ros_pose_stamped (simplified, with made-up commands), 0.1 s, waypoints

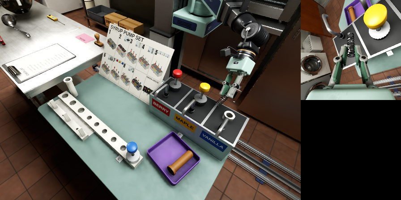R 452 -528 208, 11 -72 -68, -80 34 -49, 19. Base. Camera 497 -1040 634, -42 52 -75, 76 65 2
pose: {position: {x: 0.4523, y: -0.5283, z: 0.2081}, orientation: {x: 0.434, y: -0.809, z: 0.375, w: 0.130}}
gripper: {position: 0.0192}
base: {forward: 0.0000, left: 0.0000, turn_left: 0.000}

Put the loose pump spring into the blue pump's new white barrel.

pose: {position: {x: 0.4602, y: -0.5343, z: 0.2190}, orientation: {x: 0.323, y: -0.877, z: 0.355, w: 0.025}}
gripper: {position: 0.0129}
base: {forward: -0.0003, left: 0.0000, turn_left: 0.000}
